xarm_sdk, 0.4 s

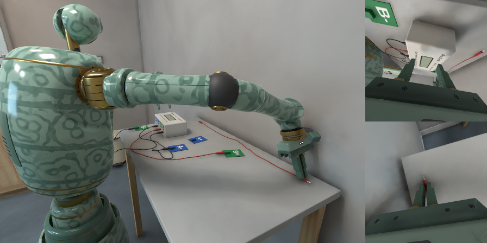R 521 -656 22, -4 -34 -94, -94 32 -8, 6. L 573 101 119, -27 -61 -75, 91 -42 1, 54. Base. Camera -133 -778 400, 66 68 -32, 71 -70 -3
right.set_servo_cartesian([520.5, -655.8, 22.2, -175.3, -19.7, -110.2])
right.set_gripper_position(50)
left.set_servo_cartesian([573.2, 101.1, 119.4, 179.4, 41.8, 64.8])
left.set_gripper_position(421)
base.move(0.0, 0.0, 0.0)

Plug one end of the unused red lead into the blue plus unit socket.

right.set_servo_cartesian([511.5, -654.8, 10.8, -179.4, -19.5, -108.9])
right.set_gripper_position(4)
left.set_servo_cartesian([573.6, 100.2, 119.3, 179.5, 41.8, 64.9])
base.move(-0.2, 0.1, 0.0)
